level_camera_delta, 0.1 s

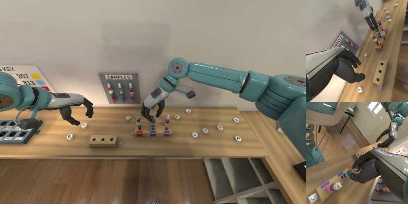R 3 406 320, 0 100 0, -93 0 -37, 18, tips 15 30 125, 24 63 125, 6 63 125. L -264 360 274, 0 100 0, -58 0 -82, 30, tips 15 -24 125, 24 -69 125, 6 -69 125. Base. Head 0 45. Camera 547, 0 71 71, 100 0 0

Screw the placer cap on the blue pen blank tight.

R498500501500444500499t500500500i500500500m500500500 L500500500500500500501t500500500i500501500m500500500 B500500500
